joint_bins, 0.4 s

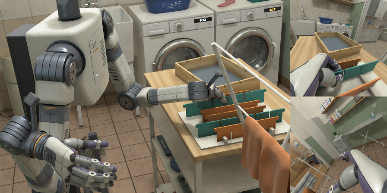R joints -5 16 88 137 72 -87 54, 291 -527 349, 89 36 -27, 38 -92 4, 96, tips 15 -12 123, 21 106 124, 4 106 125, -13 107 122, -28 104 102. L joints 12 8 -21 100 -49 -101 129, 547 305 69, 64 30 -71, 33 -94 -10, 0, tips 15 -40 124, 21 -55 125, 4 -54 125, -12 -51 122, -28 -52 109. Torso joints 790. Base. Camera 536 -1231 851, -19 88 -44, 98 17 -8

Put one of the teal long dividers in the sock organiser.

128 128 128 128 128 128 128 255 128 128 128 128 128 128 128 128 128 128 128 128 128 128 128 139 130 128 147 128 109 105 0 128 128 128 128 128 128 128 128 128 128 128 128 128 128 128 128 128 128 128
